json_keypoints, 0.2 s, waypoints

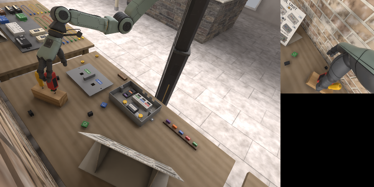R 508 593 270, 0 0 -100, 11 99 0, 115, tips 20 -13 147, 31 124 150, 9 126 150, -13 48 80. Base. Camera 51 1151 835, 3 -71 -71, -96 -21 17
{"arm": {"points": [507.9, 592.7, 390.3, 500.8, 525.4, 270.3, 515.4, 659.8, 270.2], "thumb": [19.6, -12.9, 147.4], "index": [30.8, 123.9, 149.7], "middle": [8.6, 125.7, 149.7], "ring": [-13.3, 48.4, 79.6]}, "base": [0.0, 0.0, 0.000]}

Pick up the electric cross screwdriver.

{"arm": {"points": [505.4, 592.8, 391.0, 498.7, 525.5, 271.0, 513.3, 659.9, 271.0], "thumb": [19.5, -13.0, 147.4], "index": [30.2, 125.0, 149.4], "middle": [8.6, 125.9, 149.7], "ring": [-13.3, 48.4, 79.1]}, "base": [25.8, -0.3, -0.025]}
